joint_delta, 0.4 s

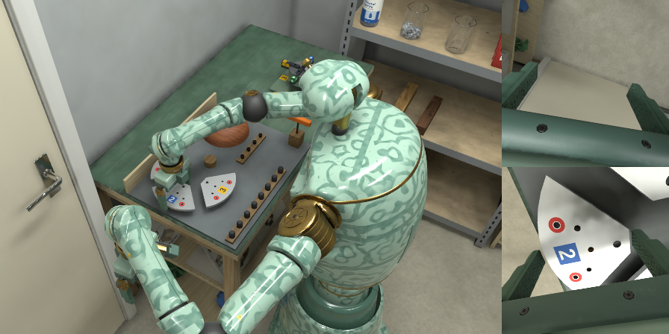R joints 89 -8 -80 59 112 -115 -68, 536 82 47, 0 0 -100, -13 -99 0, 107. L joints 64 75 -33 113 151 -149 94, 422 420 169, -1 0 -100, -1 100 0, 110. Torso joints 247. Base. Camera -15 859 1178, 25 -63 -74, -92 -39 2

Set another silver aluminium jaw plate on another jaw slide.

R500500500501501499501481 B500500500
